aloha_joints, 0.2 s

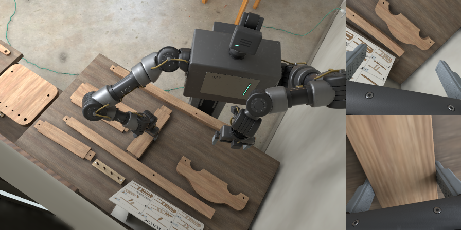R joints 56 54 -123 127 -45 -49 -6, 208 -326 16, -1 0 -100, -44 -90 0, 85. L joints 145 4 -110 111 -53 45 -157, 386 17 520, 0 0 -100, 0 100 0, 110. Torso joints 869. Base. Camera 772 -229 1551, -42 1 -91, -13 99 7
[2.530, 0.068, -1.912, 1.939, -0.922, 0.793, -2.739, 1.00, 0.982, 0.945, -2.147, 2.223, -0.778, -0.861, -0.108, 0.77, 0.869, 0.000, 0.000, 0.000]

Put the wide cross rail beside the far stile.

[2.530, 0.068, -1.912, 1.938, -0.922, 0.793, -2.740, 1.00, 0.995, 0.970, -2.138, 2.204, -0.767, -0.826, -0.159, 0.64, 0.869, 0.000, 0.000, 0.000]
